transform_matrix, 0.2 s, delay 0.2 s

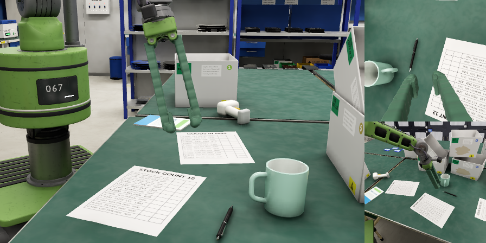R 902 9 186, 36 2 -93, -56 -80 -23, 31. Camera 1555 -487 418, -76 58 -27, 61 80 0
matrix: 0.750 -0.555 0.360 0.902 -0.600 -0.800 0.016 0.009 0.279 -0.228 -0.933 0.186; gripper: 0.031

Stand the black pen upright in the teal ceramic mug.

matrix: 0.797 -0.305 0.521 0.966 -0.278 -0.951 -0.133 0.033 0.537 -0.039 -0.843 0.133
